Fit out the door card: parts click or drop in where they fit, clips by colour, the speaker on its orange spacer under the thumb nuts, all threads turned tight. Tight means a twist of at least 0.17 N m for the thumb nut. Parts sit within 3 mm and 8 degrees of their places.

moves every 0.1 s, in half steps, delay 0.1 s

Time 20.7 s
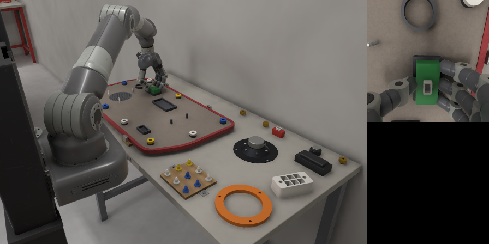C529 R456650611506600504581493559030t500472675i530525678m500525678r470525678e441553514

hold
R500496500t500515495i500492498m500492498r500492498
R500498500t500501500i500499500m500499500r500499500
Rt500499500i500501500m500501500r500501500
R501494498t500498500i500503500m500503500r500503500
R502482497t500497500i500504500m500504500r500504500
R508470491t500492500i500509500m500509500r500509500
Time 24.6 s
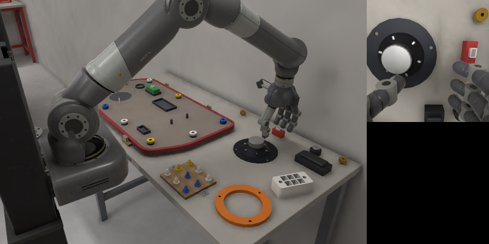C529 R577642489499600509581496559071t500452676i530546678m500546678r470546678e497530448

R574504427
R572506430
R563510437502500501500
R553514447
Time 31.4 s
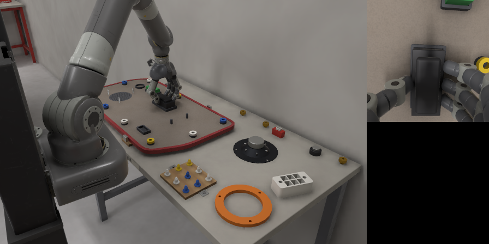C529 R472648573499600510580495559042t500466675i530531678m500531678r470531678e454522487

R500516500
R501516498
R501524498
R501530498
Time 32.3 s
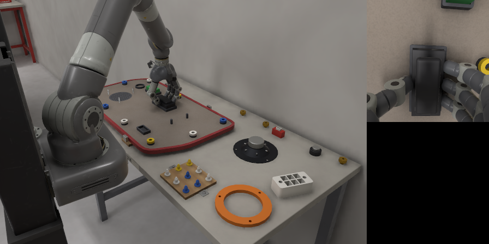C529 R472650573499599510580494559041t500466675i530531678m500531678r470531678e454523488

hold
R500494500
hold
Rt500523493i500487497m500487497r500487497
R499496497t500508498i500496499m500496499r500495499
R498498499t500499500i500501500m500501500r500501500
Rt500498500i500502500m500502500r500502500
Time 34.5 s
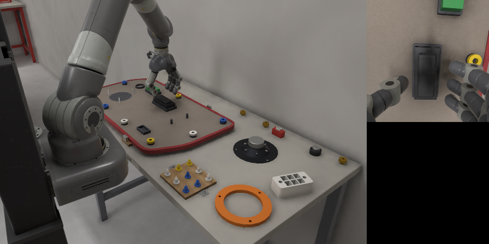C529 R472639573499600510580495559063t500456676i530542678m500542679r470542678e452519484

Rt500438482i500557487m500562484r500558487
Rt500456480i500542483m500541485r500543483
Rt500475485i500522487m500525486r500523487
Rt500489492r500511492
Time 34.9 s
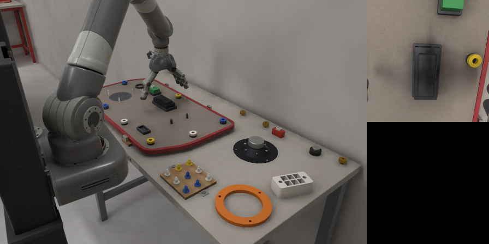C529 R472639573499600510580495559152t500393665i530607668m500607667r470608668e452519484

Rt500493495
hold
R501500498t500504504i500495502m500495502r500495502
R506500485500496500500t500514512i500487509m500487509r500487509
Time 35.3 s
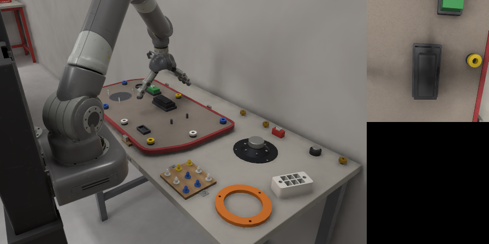C529 R472639573499600510580495559152t500381657i530618660m500616661r470618660e452519484

R513500468500492500500t500515512i500487509m500487509r500487509
R521502450498486499500t500508506i500489508m500493505r500489508
R529502433497482501500t500507505m500495504r500493505
R535504419497476501500t500509505m500497501r500497501
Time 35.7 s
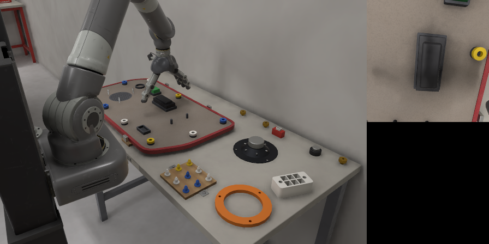C529 R475639566499600509576495564152t500393667i530605669m500604669r470605669e453516480

R539504407498472499500t500503502i500498501m500497502r500498501
R540504401498472499500
R542504402497472501500
R542504402497472501500
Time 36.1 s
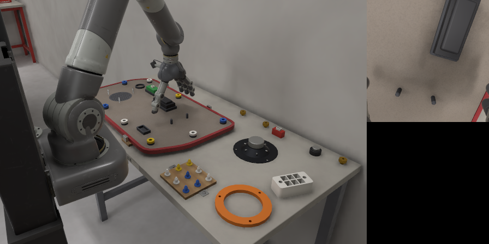C529 R483640546498600508562495579152t500398670i530601671m500601671r470601671e456510468

R542504402497472501500
R540504401497472501500
R542506402497472498500
R542506402497472498500
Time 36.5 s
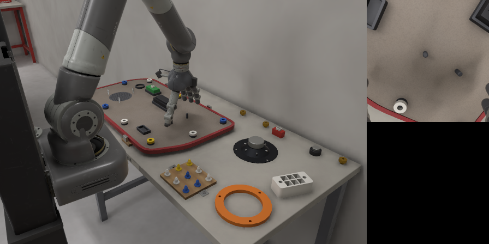C529 R492641524496600506542496591152t500397670i530601672m500601672r470601672e458506456

R540504401498472499500
R543504400498472499500
R543506400497472498500
R542506402497472498500
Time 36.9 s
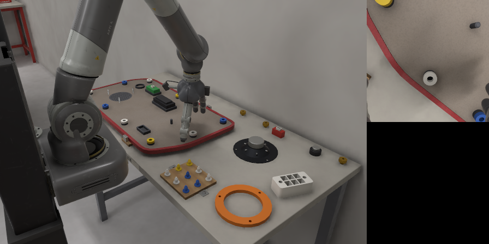C529 R501642502497600505521496598152t500397670i530601672m500601672r470601672e458503446

R542504402497472498500
R540504401497472498500
R540504401498472499500
R542506402498472499500
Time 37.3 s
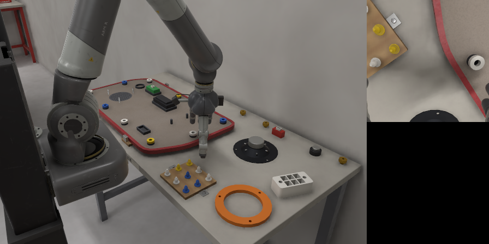C529 R511643479497600503499497600152t500397670i530601672m500601672r470601672e458502438

R542506402497472498500
R542504402497472498500
R542504402499472497500e513506461
R540506401499472497500e515508458
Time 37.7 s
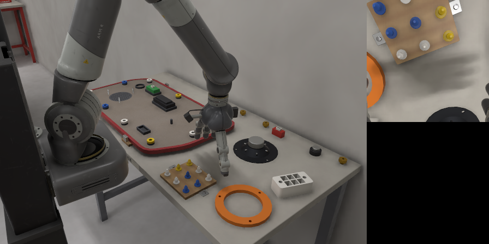C529 R520644457497600502476498597152t500397670i530601672m500601672r470601672e460502430

R541506399499472497500
R541508404498474499500
R540512405498474499500
R536518417499476497500
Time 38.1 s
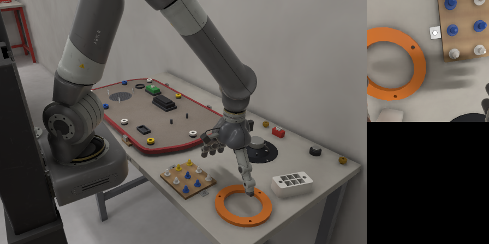C529 R529646435498600502456498590152t500397670i530601672m500601672r470601672e465504421

R527524432499480497500
R519526455498488496500
R511526476498494499500
R505516491
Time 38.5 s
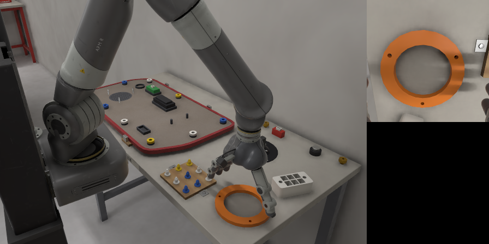C529 R535651420499600501442498582152t500397670i530601672m500601672r470601672e470508414

hold
hold
hold
R499508502t500504502i500497502m500497502r500497502
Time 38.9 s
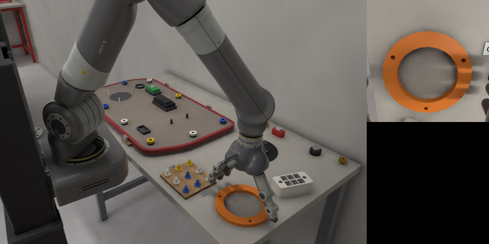C529 R536653418499600501441498581152t500397670i530601672m500601672r470601672e472509413

R499516502t500505503i500496503m500496503r500496503
R499520502m500496503
R500520500i500496503m500496503r500496503
R498516499t500503502i500495503m500495503r500495503
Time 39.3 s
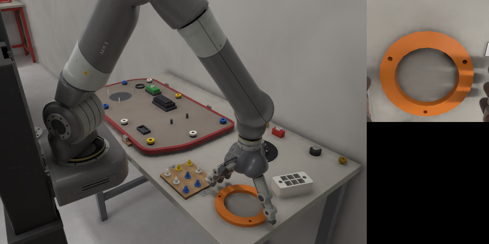C529 R536656419499600501441499581152t500401672i530598674m500598674r470598674e474510413

R500510500t500503502i500494503m500494503r500494503
R500506500t500504503i500494503m500493503r500494503
R500504500t500504503i500494502m500494502r500494502
Rt500505502
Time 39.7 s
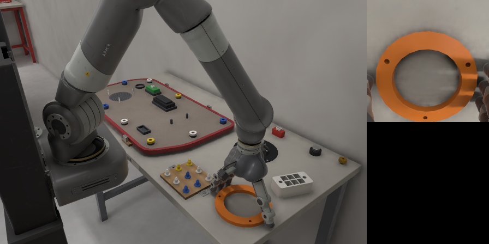C529 R536659419499600501442499581152t500403674i530592677m500592677r470592677e476511412

Rt500506501i500495500m500495500r500495500
Rt500501500i500496500m500501500r500496500
Ri500496500r500496500
Rt500499500i500496500m500500501r500496500
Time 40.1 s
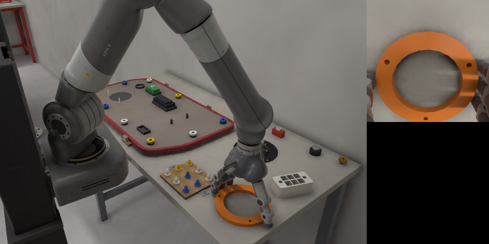C529 R536659419499600501442499581152t500406675i530585678m500590677r470585678e476512412

Ri500496500r500501500
Ri500496500
Rt500507503i500500501m500498501r500498501
Rt500515506i500496502m500494503r500492502
Rt500522508i500491503m500490504r500488503
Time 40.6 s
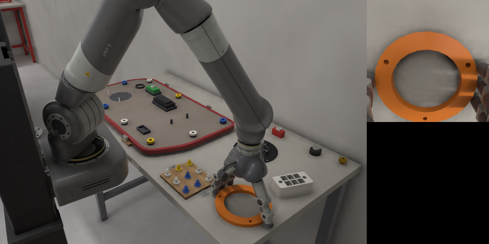C529 R536659419499600501441499581152t500407675i530583678m500589678r470584679e476511412

Rt500523508i500488503m500488504r500488503
R499498502500500500500t500521507
R499486502
R497472505
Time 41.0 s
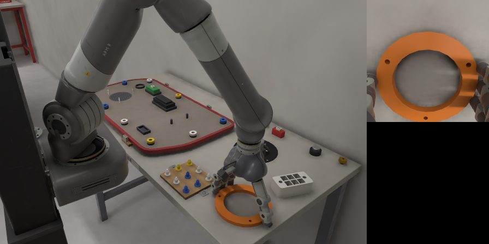C529 R536658419499600500441499581152t500409677i530582679m500588679r470583679e476511413

R487456518
R475450536
R462456559
R451468578
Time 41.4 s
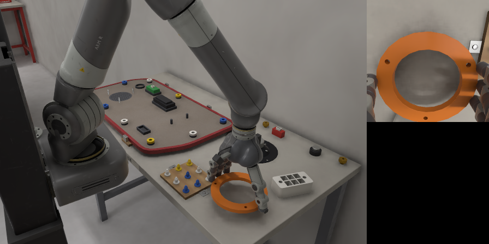C529 R532649425500600501442499581152t500409677i530582679m500588679r470583679e468507416

R444482586
R442490586
R443492587
R442494589
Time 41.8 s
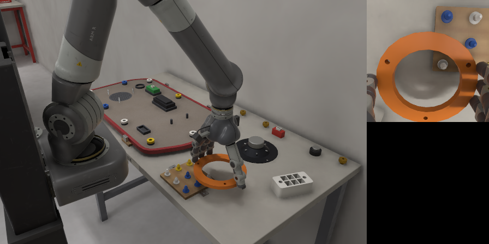C529 R519645444500600500442500581152t500409677i530582679m500588679r470583679e459502424

R441496588
R442496586
R443496587
R442496589
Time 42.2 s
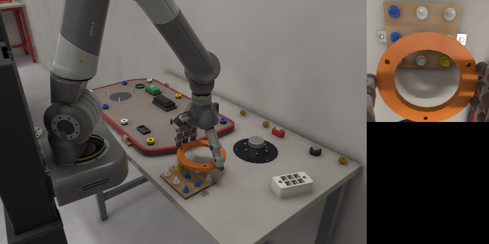C529 R506644464500600500442500581152t500409677i530582679m500588679r470583679e452500430

R443496587
R442496586502498501500
R442496586
R442496589
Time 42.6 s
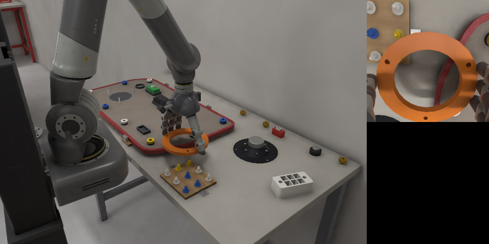C529 R493643483500600500441500581152t500409677i530582679m500588679r470583679e449499436

R442496589
R443494587
R442494586
R442496589
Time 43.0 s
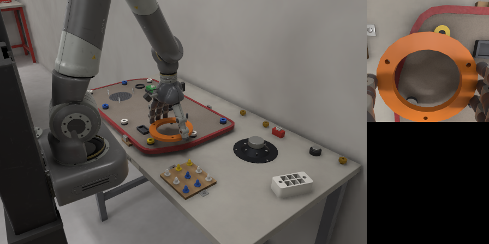C529 R480642503500600500441500581152t500409677i530582679m500588679r470583679e450500443

R442496589t500520506i500488502r500488502
R443496587
R442496586
R441496588
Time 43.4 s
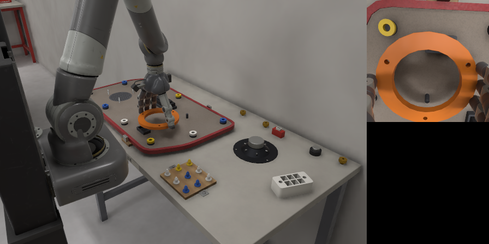C529 R467642523500600500441500581152t500408676i530581679m500588679r470582679e453503452

R442494589
R443494587
R442496586
R442496586
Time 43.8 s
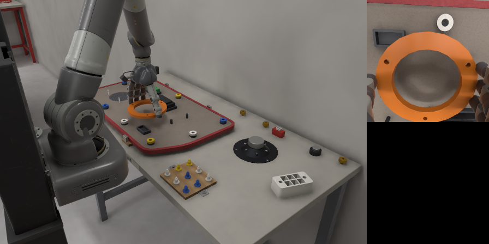C529 R454641543500600500441500581152t500408676i530581679m500588679r470582679e455508465

R443494587
R443494587
R441496588
R441496588
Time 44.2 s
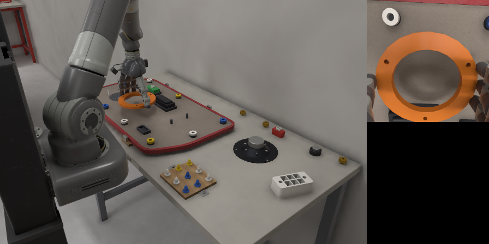C529 R441640563500600500441500581152t500408676i530581679m500588679r470582679e453516479

R442496586
R443496585
R443498587
R444500586
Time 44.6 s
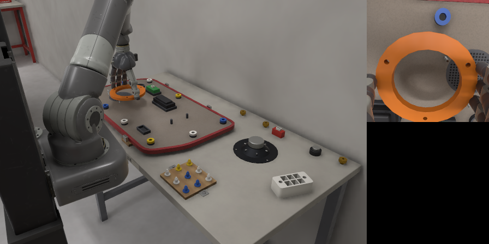C529 R428639583499600500441500581152t500408676i530581679m500588679r470582679e448526494

R450506575
R458510561
R472516541
R486518524
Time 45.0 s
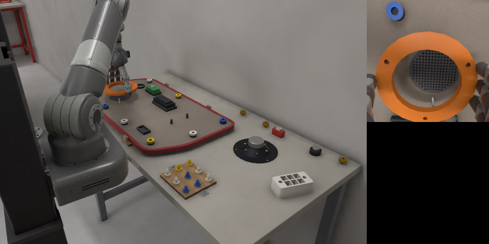C529 R418641599499600500441500581152t500408676i530581679m500588679r470582679e440539507

R496510511
R498502503
hold
Rt500519506i500489503m500491503r500488503
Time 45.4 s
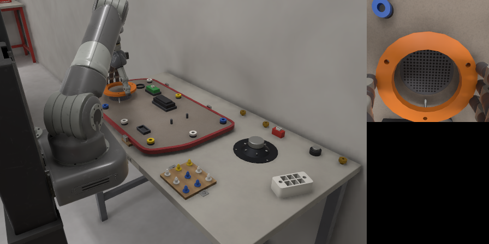C529 R416644601500600501441499581152t500408676i530581679m500588679r470582679e438543509

hold
R501502498
R501506498499500502500
R500510500
R500514500
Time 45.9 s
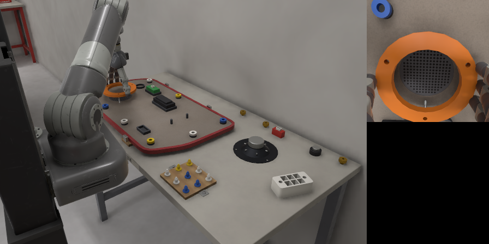C529 R416644601499600500441499581152t500408676i530581679m500588679r470582679e438543509

R501516498
R501518498
R500518500
R500516500
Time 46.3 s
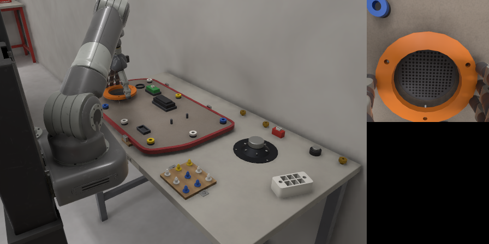C529 R416648601499600500441499581152t500408676i530581679m500588679r470582679e439545510

R500512500
R500510500
R500508500
R501504498
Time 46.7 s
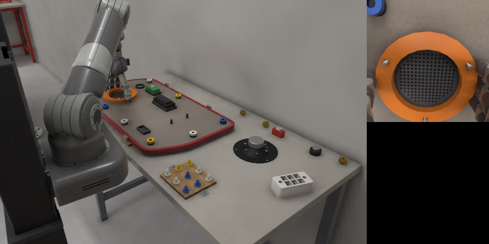C529 R416652601499600500441499581152t500408676i530581679m500588679r470582679e439546511

R501502498
hold
hold
R498498499t500509504i500494502m500496502r500494502
Rt500501500i500501500m500500501r500501500
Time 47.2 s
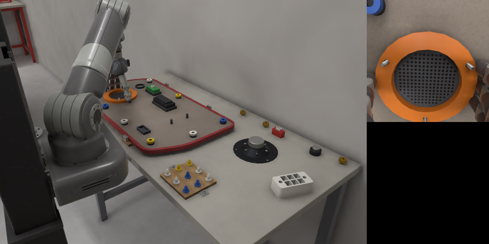C529 R417652601499600500441499581152t500408676i530581679m500588679r470582679e439547511

Rt500499499i500501500m500501499r500501500
R500496500t500497499i500503500m500502498r500503500
R500488500t500496498i500504500m500504497r500504500
R501480498t500493496i500512497m500509495r500512497
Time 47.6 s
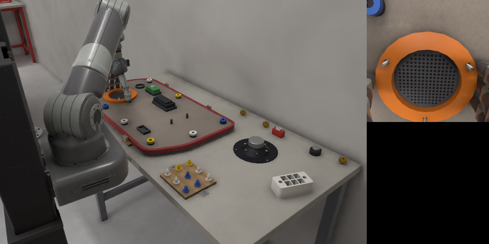C529 R416652601499600500441499581152t500405675i530583679m500589679r470584678e439546511

R501470498t500496498i500511496m500507497r500511496
R500462500i500509496m500504498
R500464500t500500499
R500474500t500501500
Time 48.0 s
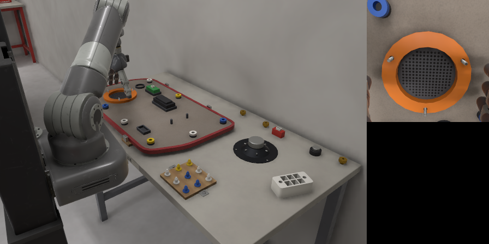C529 R416646601499600501441499581152t500400672i530595676m500597675r470595675e438543510

hold
hold
R500500500
hold
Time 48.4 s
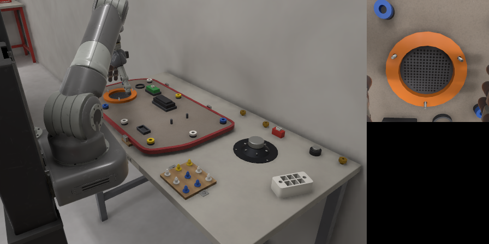C529 R416642601499600500441499581152t500401672i530597674m500597675r470597675e438542509

hold
R501500498t500501501i500505498m500499501r500505498
Rt500503502i500514493m500497502r500513494
Rt500505503i500518490m500495503r500522487
Rt500506503i500518488m500495503r500516490
Ri500514490m500496502r500515488
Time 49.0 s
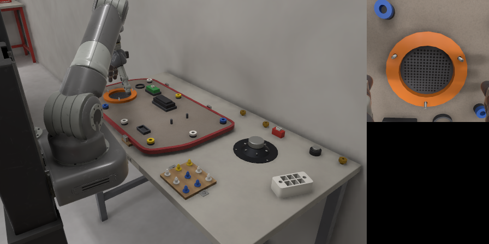C529 R416642601499600500441499581152t500403673i530609669m500594676r470609669e438542509

Ri500510492r500509492
Ri500506495
Ri500503497
R501500498t500505500m500496500
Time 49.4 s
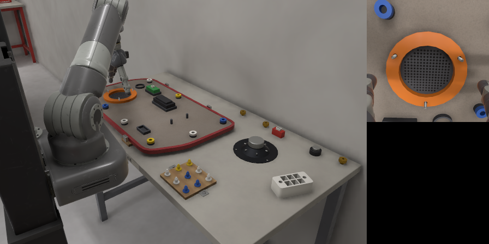C529 R416642601499600500441499581152t500407676i530623658m500591678r470623657e438542509

R511500488t500513500m500488500r500501500
R523498476m500488500e523480483
R537496459t500511500m500489500e534468473
R551498446t500508500m500489500e538458462
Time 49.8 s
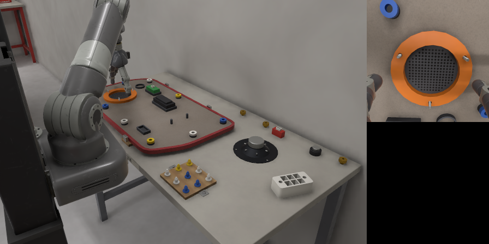C529 R419642598499600500441499581139t500418676i530624657m500580679r470626656e441540507

R562498432t500507500m500489500e541452452
R570496425t500506500m500489500e543450444
R575496421500502500500t500506500m500489500
R575498421t500507500m500489500
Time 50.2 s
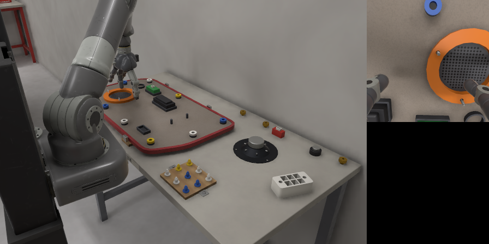C529 R432642584499600501441499581117t500426676i530624657m500567678r470625657e450529496

R577498422t500508499m500489499
R578498424t500508499m500490499
R578498424t500508500m500495500
R578498424t500509500m500497501
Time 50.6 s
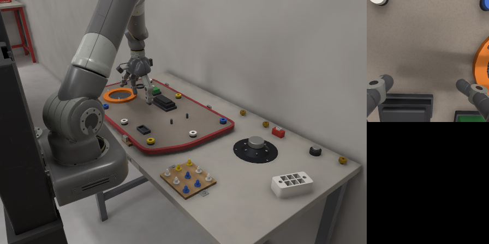C529 R449642566499600502442498581096t500435676i530624657m500554678r470625657e457519482

R579498425t500509500m500498500
R580498428498502499500t500498500m500498500
R581498431t500502500i500498502m500490499r500498501
R583498430i500501500m500500501r500499500
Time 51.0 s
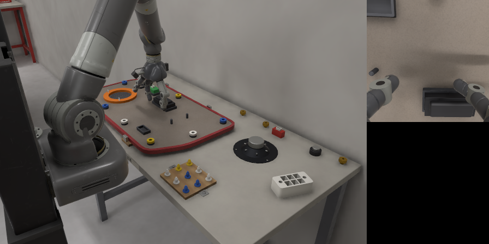C529 R467641550499600502442498581085t500442676i530624657m500551678r470625657e461513469

R585498431t500505500m500502500r500501499
R584498433
R585498436t500504500
R588498438500502500500t500505500i500498502m500490499r500497503
